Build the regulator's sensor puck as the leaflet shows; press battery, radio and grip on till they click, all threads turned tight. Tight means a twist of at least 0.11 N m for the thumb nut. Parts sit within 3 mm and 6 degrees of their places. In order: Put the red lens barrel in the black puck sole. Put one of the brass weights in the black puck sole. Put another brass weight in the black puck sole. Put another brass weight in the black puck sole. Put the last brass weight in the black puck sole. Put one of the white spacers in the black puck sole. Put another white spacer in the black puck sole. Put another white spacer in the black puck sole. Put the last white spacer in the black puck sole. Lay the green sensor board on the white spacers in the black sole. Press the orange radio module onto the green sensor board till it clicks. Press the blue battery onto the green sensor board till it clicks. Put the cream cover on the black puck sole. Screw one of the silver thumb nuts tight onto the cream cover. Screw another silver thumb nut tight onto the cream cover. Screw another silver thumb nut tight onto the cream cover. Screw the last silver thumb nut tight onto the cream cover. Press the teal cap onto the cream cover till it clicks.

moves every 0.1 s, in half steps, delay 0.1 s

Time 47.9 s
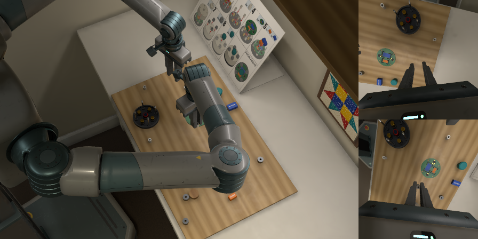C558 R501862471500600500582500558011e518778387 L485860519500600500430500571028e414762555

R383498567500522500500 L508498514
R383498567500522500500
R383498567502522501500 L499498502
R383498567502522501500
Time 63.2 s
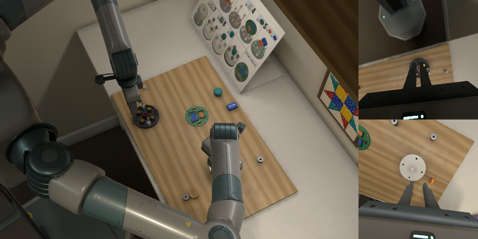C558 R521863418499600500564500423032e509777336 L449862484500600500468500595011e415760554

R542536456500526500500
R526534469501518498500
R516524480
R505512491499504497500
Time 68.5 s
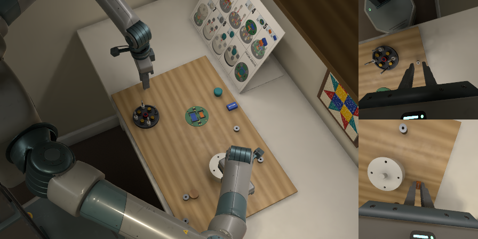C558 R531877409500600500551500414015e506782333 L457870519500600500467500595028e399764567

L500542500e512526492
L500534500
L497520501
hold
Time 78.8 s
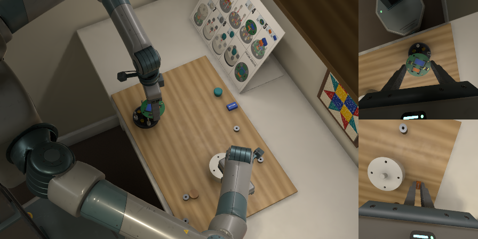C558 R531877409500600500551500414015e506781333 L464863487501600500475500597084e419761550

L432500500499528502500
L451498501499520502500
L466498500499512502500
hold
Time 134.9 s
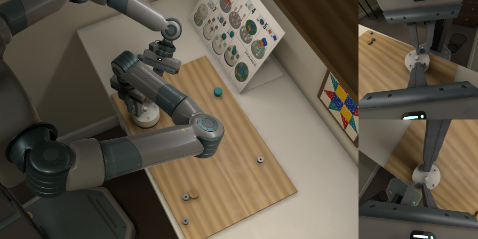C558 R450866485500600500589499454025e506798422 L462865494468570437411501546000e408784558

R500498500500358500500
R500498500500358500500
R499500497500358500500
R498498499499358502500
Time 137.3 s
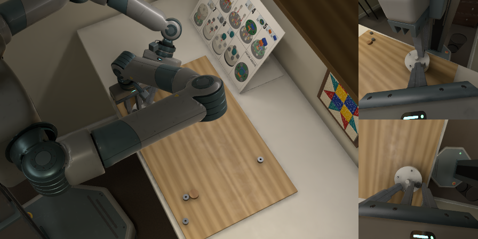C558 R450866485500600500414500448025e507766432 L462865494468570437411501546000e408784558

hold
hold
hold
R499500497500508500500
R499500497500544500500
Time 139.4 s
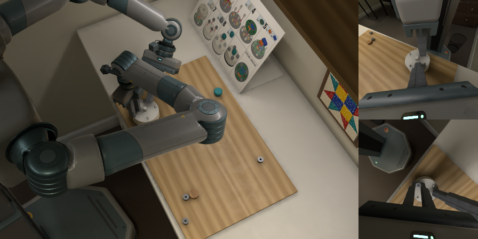C558 R450866484501600499563500578018e508786425 L461865494467570437411500546000e408784558

R499498502503644499500
R500500500503644499500
R500500500501642498500
R502500501501642498500
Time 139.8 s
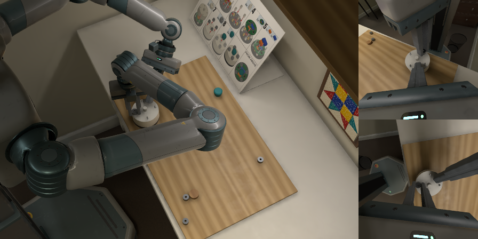C558 R449866484500600500600500508018e507792423 L462865494468570437411500546000e408784558

R502500501501642498500e492540488
R503500499501642498500
R503500499501642498500
R503500499501644498500
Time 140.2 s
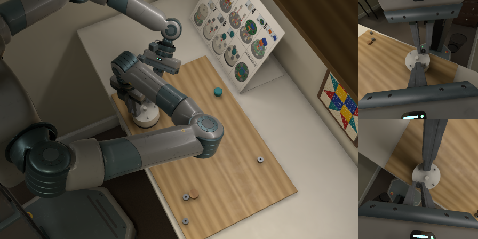C558 R449866485500600500575500434018e505799422 L462865494468570437411501546000e408784558

R503498499501644498500
R503498499500644500500
R503498499500636500500
R503500499500598500500
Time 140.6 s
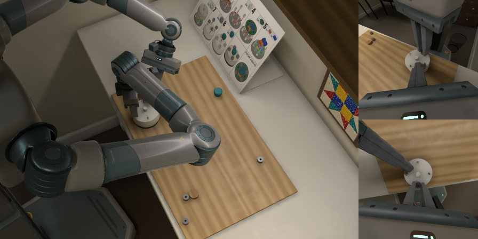C558 R449866485500600500503500400018e502808420 L462865494468570437411501546000e408784558

hold
hold
hold
hold
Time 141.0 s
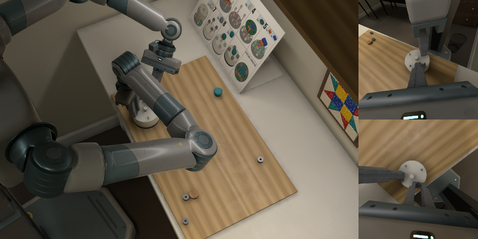C558 R449866485500600500461500408018e500813418 L462865494468570437411501546000e408784558

hold
R501498498498500499510
R501498498498500499507
hold
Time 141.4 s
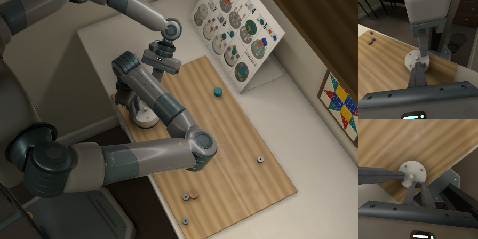C558 R450866485500600500461500408027e500813418 L462865494468570437411501546000e408784558

hold
R498500499500474500500e508484501
R498500499502432501500
R500498500502392501500
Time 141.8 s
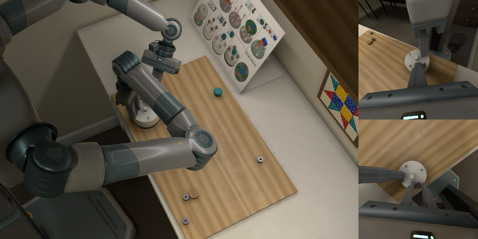C558 R450866485500600500467500406025e501812419 L462865494468570437411501546000e408784558

R498498499502368501500
R498498499500360500500
R499498497500358500500
R501498498500358500500e517448511
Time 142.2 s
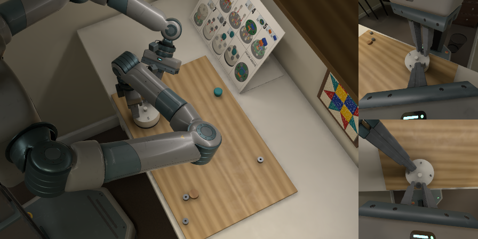C558 R450866485500600500537500407025e503805420 L462865494468570437411501546000e408784558

R500498500499358502500
R500498500500358500500
R498498499499358502500
R498498499500358500500
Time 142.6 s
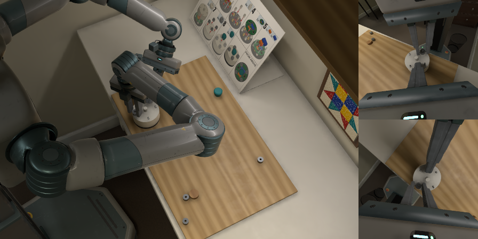C558 R450866485501600500593499463025e506797422 L462865494468570437411501546000e408784558

R498500499499358502500
R500498500499358502500e509454510
R500498500499358502500
R500498500500358500500
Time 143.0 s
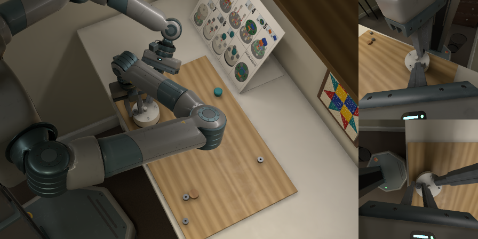C558 R450866485500600500591500541025e507790424 L462865494468570437411501546000e408784558

R498498499502358501500
R496500499500358500500
R498498499499358502500e502462511
R498498499499358502500
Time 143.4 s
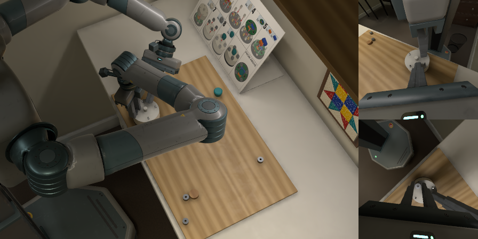C558 R450866485500600500533500594025e508784426 L462865494468570437411501546000e408784558

R500498500500358500500
R498498499500358500500
R498498499500358500500e500462513
R498498499500358500500
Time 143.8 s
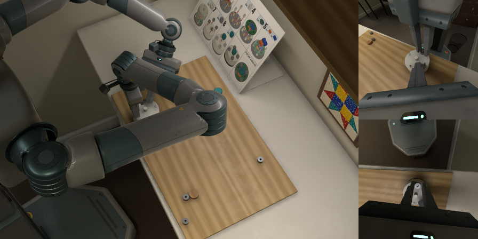C558 R449866485500600500455500589025e508778428 L462865494468570437411501546000e408784558

R500498500500358500500
R499500497500356500500
R498498499500356500500
R499500497498358499500e494464517
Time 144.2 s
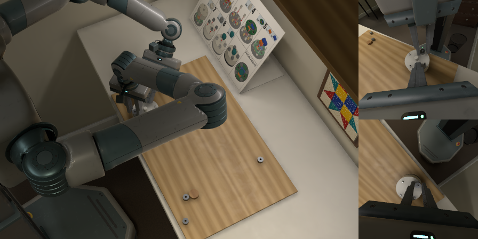C558 R450866485500600501404500529025e508772430 L462865494468570437411501546000e408784558

R498498499498358499500
R501500498498382499500
R500498500500424500500
hold
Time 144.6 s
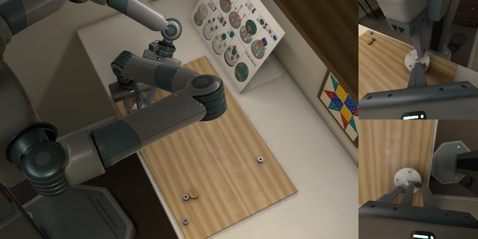C558 R450866485500600500410500456025e507766432 L462865494468570437411501546000e408784558

hold
hold
hold
R498498499500500500488
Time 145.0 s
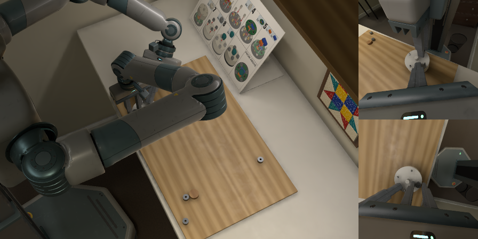C558 R450866485500600500415500448025e507765432 L462865494468570437411501546000e408784558

hold
hold
hold
R499498497500508500500
R499498497500546500500
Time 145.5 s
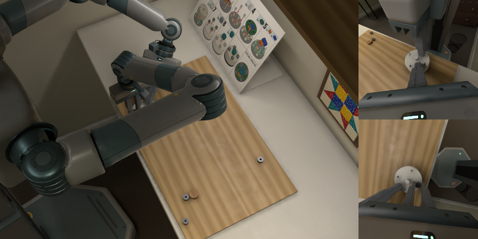C558 R450866485500600500414500448018e507765432 L462865494468570437411501546000e408784558

R499498497500590500500
R499498497500626500500
R498498499500640500500
R498498499500644500500
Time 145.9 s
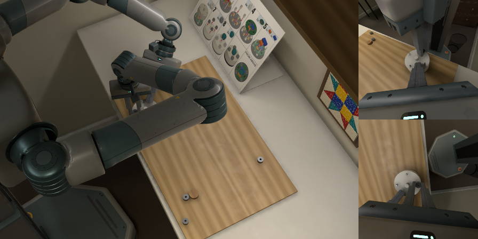C558 R450866485500600500400500494018e507768431 L462865494468570437411501546000e408784558

R496498499500644500500e505530487
R496498499500646500500
R496498499500646500500
R496498499500646500500
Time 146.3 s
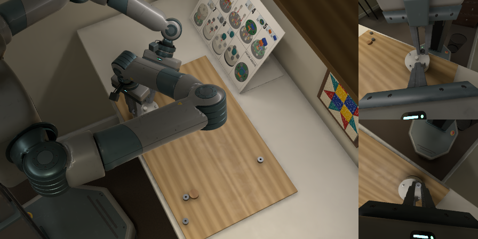C558 R450866485500600500428500569018e508773429 L462865494467570437411500546000e408784558

R496498499502644501500
R496498499502644501500
R496498499502646501500
R498498499500646500500e499538487
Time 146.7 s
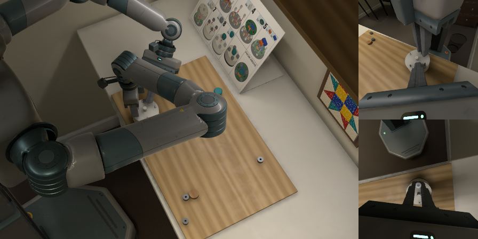C558 R450866485500600500501500600018e508779427 L461865494467570437411500546000e408784558

R499498497500646500500
R499498497500646500500
R499500497500646500500
R499498497500646500500
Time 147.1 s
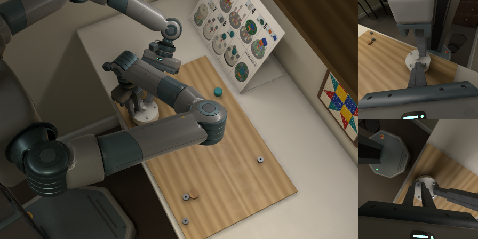C558 R450866485500600500574500567019e508786425 L461865494468570437411501546000e408784558

R501500498501638498500e495536490
R502500501501600498500
R504500500501558498500
hold
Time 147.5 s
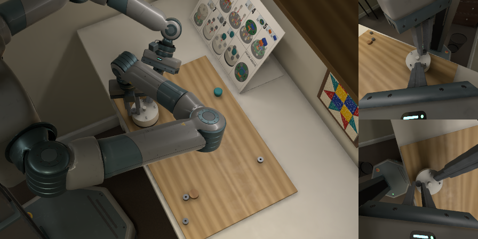C558 R449866484499600500600501504019e507792423 L462865495468571437411501546000e408784558

hold
R506500500
hold
R506500500499500497510
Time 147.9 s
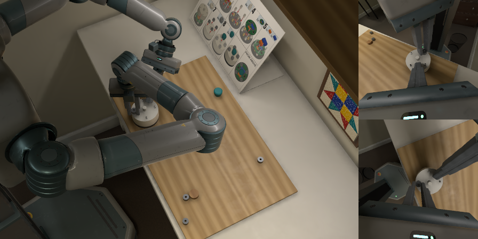C558 R449866484499600500600501499019e507793423 L462865495468571437411501546000e408784558

R506500500499500497506
hold
hold
R501494498
R501484498
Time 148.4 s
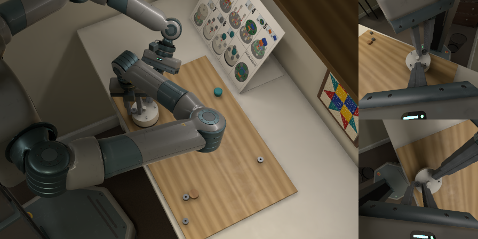C558 R449866485500600500600500498025e507793423 L462865495468570437411501546000e408784558

R501474498
R501466498
R502470494
R504480489500496500500
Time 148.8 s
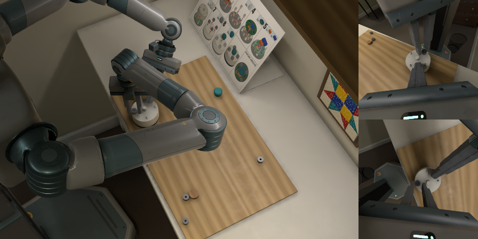C558 R450863485500600500600500498025e507791423 L462865494468570437411501546000e408784558

R509492476500492500510
R516498457500488500500
R526500437500482500500
R536500415500476500500
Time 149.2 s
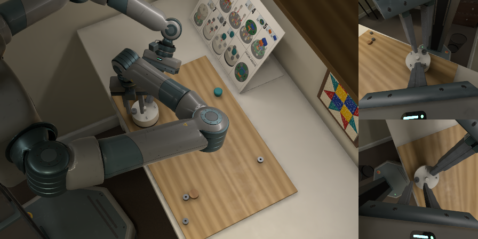C558 R451861482500600500600500502035e509789421 L462865494468570437411501546000e408784558

R545498397500470500500
R550498382500466500500e536478370
R554498373500464500500e531476356
R555500369500462500500e523472348
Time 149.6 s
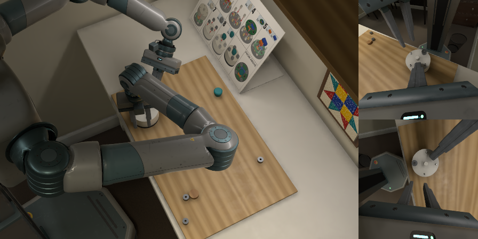C558 R458861466500600500599500517035e515787404 L462865494468570437411501546000e408784558

R555500369500462500500e515468341
R555500369498462499500
R555500369498462499500
R555502369497464501500
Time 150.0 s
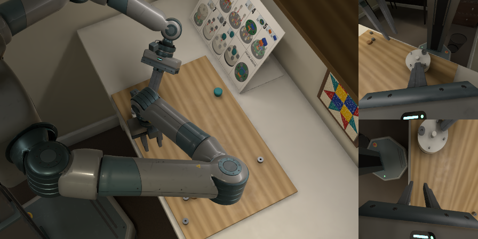C558 R468861445500600501593499538035e518782378 L462865494468570437411500546000e408784558

R555508369497464501500
R555514369498462499500
R555520369498462499500
R553524368498462499500e434472339
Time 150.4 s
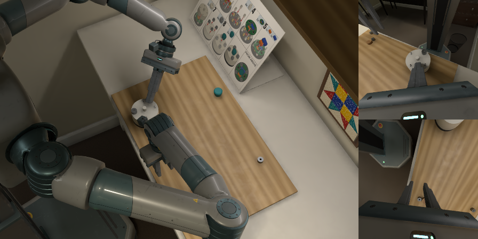C558 R477862424500600500583500556035e514778349 L462865494468570437411500546000e408784558

R551526374500464500500e428468356
R549528380500466500500e425472374
R544526395500468500500
R537524411498474499500
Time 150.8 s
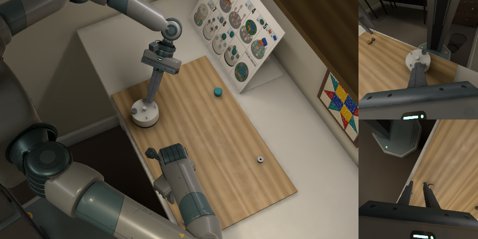C558 R486867403500600501569500572035e502773324 L462865494468571437411500546000e408784558

R528520431498480499500
R519514454498486499500 L496506499
R511508472
hold
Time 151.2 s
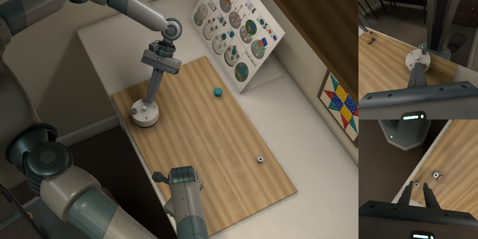C558 R492870390500600500559500581035e493771312 L462865494468571437411500546000e408784558

hold
hold
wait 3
R497498503
hold
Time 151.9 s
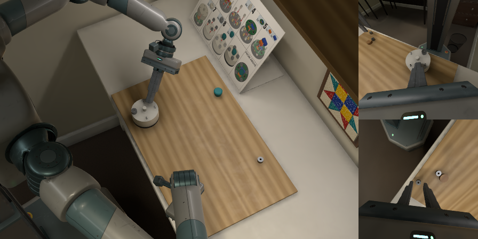C558 R493871389500600500558500582035e492771310 L462865494467571437411500546000e408784558

hold
hold
hold
R497518501
R495534502501498498500
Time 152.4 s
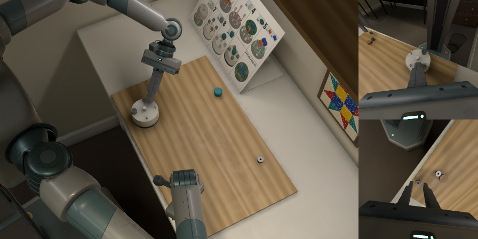C558 R493871389500600500558500582035e493771311 L462865494467571437411500546000e408784558

R495542502
R497536503
R497522501500500500500
hold
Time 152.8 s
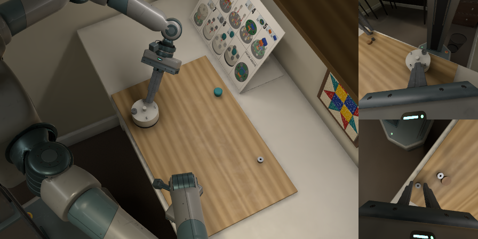C558 R492877389500600500557500582035e494773313 L462865494467571437411500546000e408784558

hold
R497498501500500500478
hold
hold
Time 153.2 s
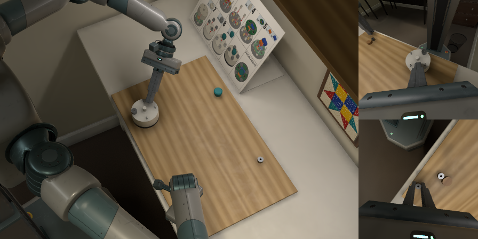C558 R492878389500600500557500582019e494774313 L462865494467571437411500546000e408784558

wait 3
R498482499
R497464501
R495438507500498500500
R492422516500494500500
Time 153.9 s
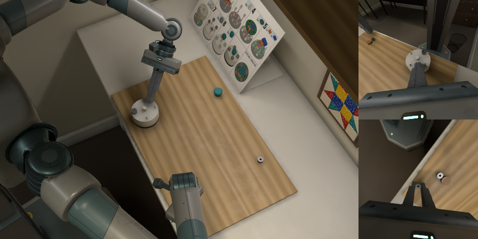C558 R492875389500600500557500582019e494773312 L462865494467570437411500546000e408784558

R487418536500488500500
R480428554500482500500
R471454579500476500500e557502575
R465476600500470500500e576508610
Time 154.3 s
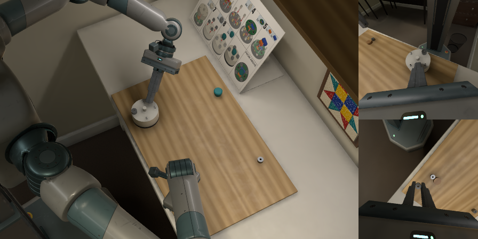C558 R490863395500600500552499586019e495771313 L462865494468571437411500546000e408784558

R458492617500462500500e586514635
R454496630500458500500e586520658
R450498635500456500500e579518671
R448498639500456500500
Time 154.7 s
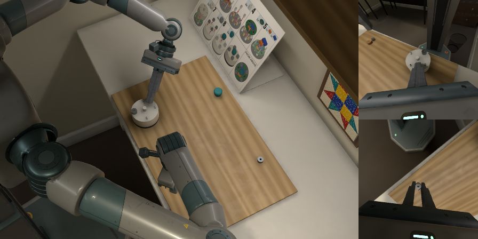C558 R484861414500600500533500595019e508772333 L462865494467570437411500546000e408784558

R450498639502456501500
R450498639502456501500
R448498639502456501500e526510676
R449498637502456501500
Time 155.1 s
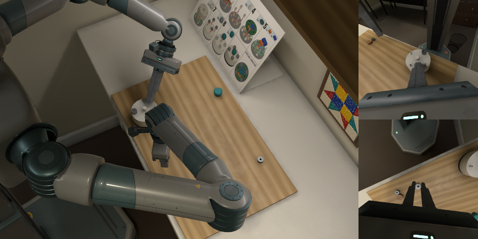C558 R476861436500600500508500600019e517775362 L462865494467570437411500546000e408784558

R449498637500456500500
R450498635500456500500
R451498631502458501500
R455498620502462501500e477500635
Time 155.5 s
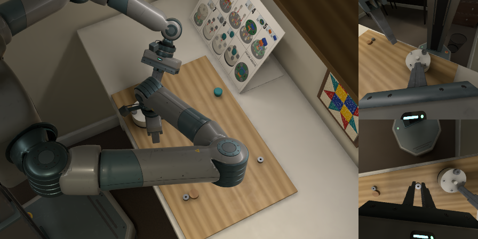C558 R468861459500600499483501598019e518776391 L462865494468570437411500546000e408784558

R461498603502468501500
R469498582502474501500
R478498560502480501500
R485498539502486501500
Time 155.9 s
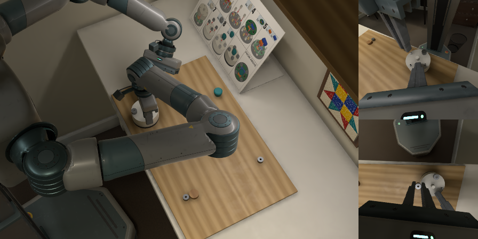C558 R461861475500600500465500594019e515776411 L462865494468570437411501546000e408784558

hold
hold
R499498502501500498500
hold
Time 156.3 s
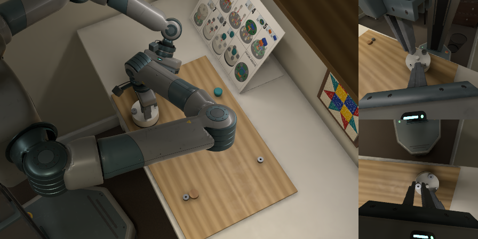C558 R460861479500600500461500592019e513776416 L462865494468570437411501546000e408784558

R498498499
hold
hold
hold
hold
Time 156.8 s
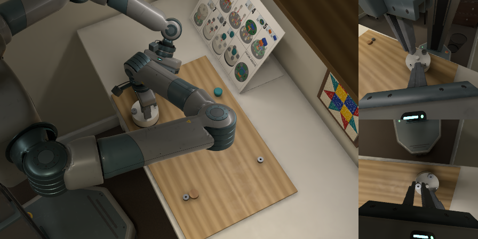C558 R460861479500600500461500592019e513776416 L462865494468570437411501546000e408784558

hold
hold
hold
R501500498
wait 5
R495500496
R494502493
R494510493
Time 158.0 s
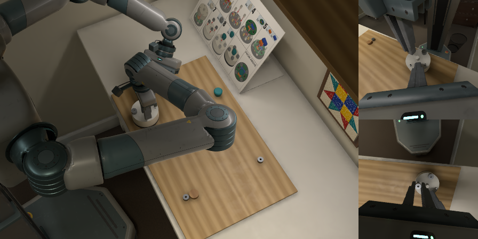C558 R460861479500600500461500592019e513776416 L462865494468570437411501546000e408784558

R496516494
R497518497
R498518499
R498516499
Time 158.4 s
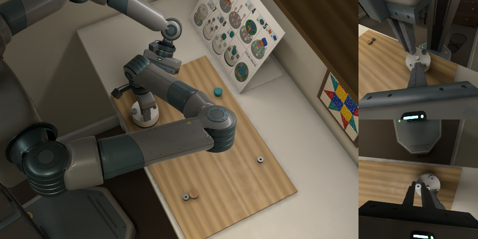C558 R460863478500600500461500592019e513778415 L462865494468570437411501546000e408784558

R498514499500508500500
R498510499500544500500
R500504500500588500500
R500500500498622499500e498528493
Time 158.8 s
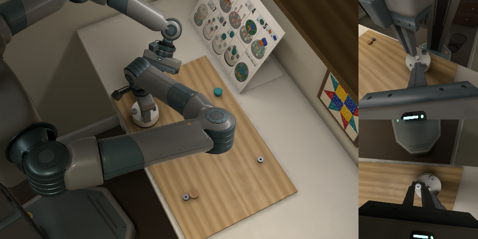C558 R460866478500600501466499594019e513780415 L462865494468570437411501546000e408784558

R500500500500638500500
R500500500500642500500
R500500500500642500500
R500500500500642500500
